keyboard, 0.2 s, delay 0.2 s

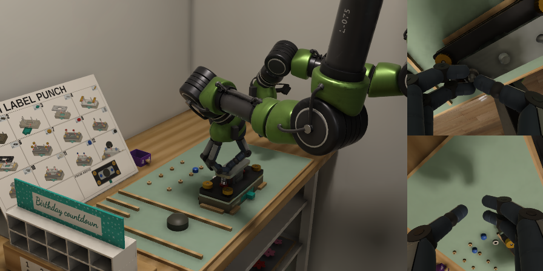R 177 519 1356, 0 100 0, 48 0 -88, 19, tips 0 -19 145, 12 18 146, -12 17 146. L 67 538 1114, 1 100 4, 92 -2 40, 1, tips 0 7 129, 12 -15 131, -12 -6 130. Base. Camera 630, 1 37 93, 100 -2 0

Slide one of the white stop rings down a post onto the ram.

L> z9 thumb 0 3 0 index 0 -3 0 middle 0 -3 0
